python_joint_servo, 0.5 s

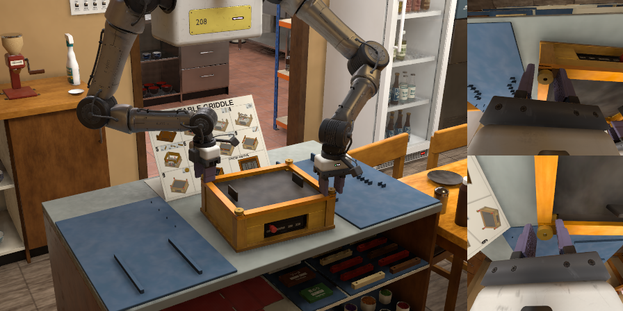R joints -18 22 -46 120 1 -92 134, 162 -103 131, 0 0 -100, 99 11 0, 36. L joints 46 34 -89 90 52 -68 -129, 432 166 132, 0 0 -100, -21 -98 0, 36. Torso joints 652. Base. Camera 1552 -826 846, -79 47 -38, 51 86 0
right.servo_j([-0.311, 0.378, -0.807, 2.088, 0.019, -1.605, 2.335])
right.gripper.move(0.036)
left.servo_j([0.804, 0.594, -1.545, 1.570, 0.905, -1.193, -2.254])
left.gripper.move(0.036)
torso.move(0.652)
base.move(0.000, 0.000, 0.000)

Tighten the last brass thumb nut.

right.servo_j([-0.054, 0.541, -1.129, 2.087, 0.170, -1.567, 1.629])
left.servo_j([0.640, 0.571, -1.301, 1.566, 0.799, -1.311, -1.245])
torso.move(0.653)
